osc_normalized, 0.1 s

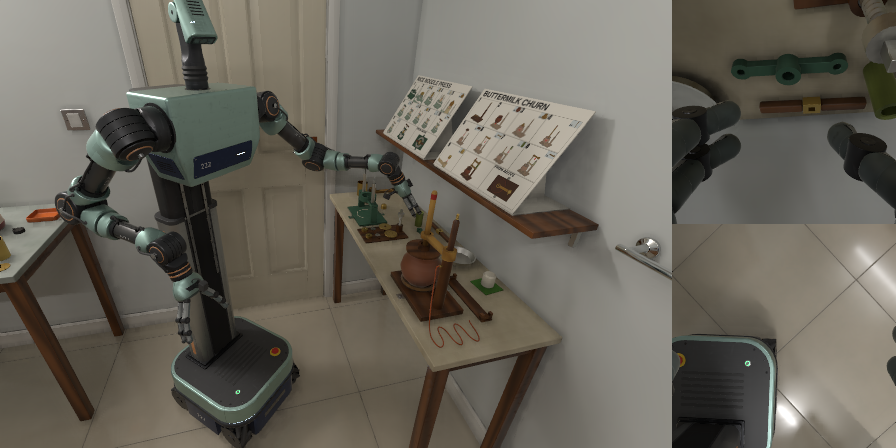R 241 -249 50, 37 4 -93, 9 -100 0, 126, tips 0 -75 146, 12 74 147, -12 74 147. L 561 574 149, 43 31 -85, -57 82 1, 53, tips 0 36 145, 12 -34 146, -12 -35 146. Base. Camera 901 -681 758, -43 76 -48, 86 50 3

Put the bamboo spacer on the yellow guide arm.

[-0.001, 0.002, 0.001, 0.000, 0.000, 0.000, -1.00, 0.000, 0.000, 0.000, 0.000, 0.000, 0.000, 0.000, 0.000, 0.000, -0.035, 0.128, -0.052, 0.009, -0.017, 0.040, 0.15, 0.000, 0.000, 0.000, 0.000, 0.000, 0.000, 0.000, 0.000, 0.000, 0.000, 0.000, 0.000]
